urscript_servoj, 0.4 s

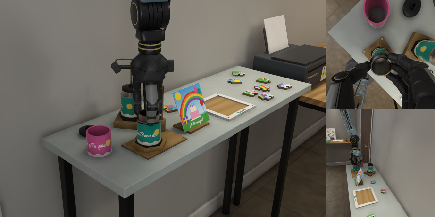R joints -4 66 -18 105 57 18 15, 651 -126 960, 1 -3 -100, 28 -96 3, 53, tips 0 -36 176, 30 28 177, 0 39 178, -30 27 177. Torso joints 858. Camera 481 844 1398, 12 -91 -40, -99 -14 2
servoj([-0.0677, 1.1518, -0.3180, 1.8284, 0.9926, 0.3072, 0.2535])
rq_move(167)
set_thumb([0.000, -0.036, 0.176])
set_index([0.030, 0.028, 0.177])
set_middle([0.000, 0.039, 0.178])
set_ring([-0.030, 0.027, 0.177])
set_torso([0.858])

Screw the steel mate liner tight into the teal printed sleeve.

servoj([-0.2184, 1.2219, -0.5042, 1.7973, 1.1782, 0.4708, 0.9139])
rq_move(192)
set_thumb([0.000, -0.025, 0.173])
set_index([0.030, 0.024, 0.176])
set_middle([0.000, 0.027, 0.176])
set_ring([-0.030, 0.024, 0.176])
